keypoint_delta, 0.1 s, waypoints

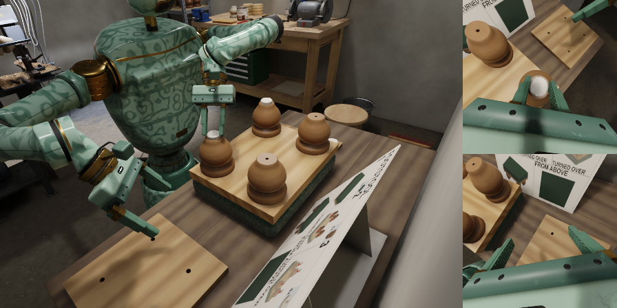R -175 389 374, 62 79 -1, -1 0 -100, 110. L -76 368 625, -9 81 -58, -99 1 16, 36. Base. Camera 568, -4 58 81, 100 7 0

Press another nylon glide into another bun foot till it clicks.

R501500500500500500498502500 L499504498510501501490501504 B500500500
